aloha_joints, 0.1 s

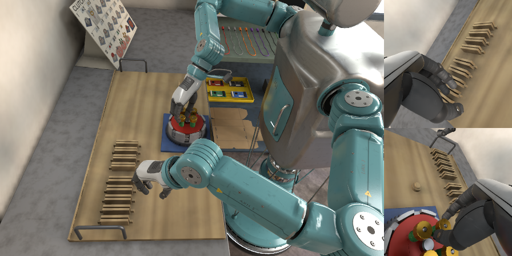R joints 110 17 -102 110 61 -56 64, 467 59 961, 2 3 -100, 74 67 4, 10, tips 15 29 124, 16 64 126, 6 44 74. L joints 83 71 -68 104 82 -61 6, 539 338 975, 0 1 -100, -90 44 0, 25, tips 15 -27 124, 24 -67 125, 6 -67 125. Torso joints 261. Base. Camera 508 676 1552, -8 -69 -72, -100 4 8
[1.451, 1.233, -1.182, 1.810, 1.431, -1.070, 0.107, 0.26, 0.015, -0.027, 0.124, 0.024, -0.067, 0.125, 0.006, -0.067, 0.125, 1.913, 0.297, -1.780, 1.917, 1.070, -0.970, 1.112, 0.10, 0.015, 0.029, 0.124, 0.016, 0.064, 0.126, 0.006, 0.044, 0.074, 0.261, 0.000, 0.000, 0.000]

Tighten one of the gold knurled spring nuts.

[1.451, 1.233, -1.182, 1.810, 1.430, -1.070, 0.107, 0.27, 0.015, -0.026, 0.124, 0.024, -0.067, 0.125, 0.006, -0.066, 0.125, 1.914, 0.299, -1.780, 1.916, 1.071, -0.971, 1.111, 0.17, 0.014, 0.024, 0.124, 0.015, 0.069, 0.126, 0.006, 0.043, 0.074, 0.261, 0.000, 0.000, 0.000]
